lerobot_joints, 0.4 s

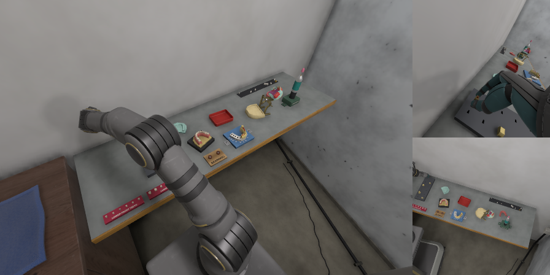R joints -10 41 5 74 -52 66 138, 621 3 65, 41 -4 -91, -6 -100 1, 4, tips 13 27 105, 13 50 106, 5 37 55. Torso joints 456. Base. Head -39 48. Camera 2 109 608, 52 -43 -74, -63 -78 0
{"j1.pos": -10.1, "j2.pos": 41.2, "j3.pos": 5.1, "j4.pos": 74.1, "j5.pos": -52.2, "j6.pos": 66.1, "j7.pos": 138.3, "grip.pos": 5, "thumb_x.pos": 13.3, "thumb_y.pos": 27.1, "thumb_z.pos": 104.7, "index_x.pos": 13.0, "index_y.pos": 50.1, "index_z.pos": 106.1, "middle_x.pos": 5.1, "middle_y.pos": 37.0, "middle_z.pos": 55.1, "t1.pos": 456.3, "forward.pos": 0.0, "left.pos": 0.0, "turn_left.pos": 0.0, "pan.pos": -39.1, "tilt.pos": 47.6}

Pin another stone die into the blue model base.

{"j1.pos": 2.8, "j2.pos": 18.4, "j3.pos": 4.1, "j4.pos": 96.2, "j5.pos": -50.7, "j6.pos": 48.7, "j7.pos": 119.6, "grip.pos": 0, "thumb_x.pos": 14.1, "thumb_y.pos": 32.4, "thumb_z.pos": 103.5, "index_x.pos": 14.1, "index_y.pos": 43.3, "index_z.pos": 103.7, "middle_x.pos": 5.1, "middle_y.pos": 37.0, "middle_z.pos": 56.7, "t1.pos": 456.3, "forward.pos": 0.1, "left.pos": 0.2, "turn_left.pos": 0.0, "pan.pos": -39.0, "tilt.pos": 47.6}
